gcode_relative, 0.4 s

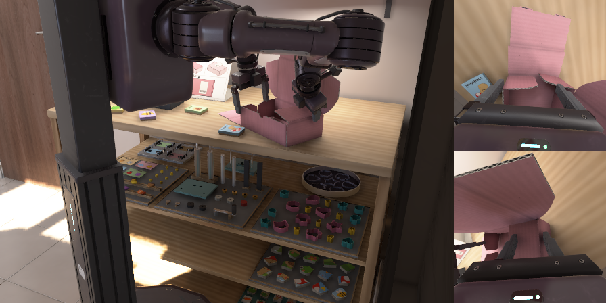R 549 -105 92, 54 40 -74, -2 -87 -49, 54. L 498 111 70, 18 0 -98, 98 -1 18, 110. Base. Camera -398 -963 506, 54 74 -40, 81 -59 0

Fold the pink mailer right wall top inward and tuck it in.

T1 G91 G1 X0.2 Y3.3 Z-21.2 A-5.8 B0.3 C0.3 S53.9
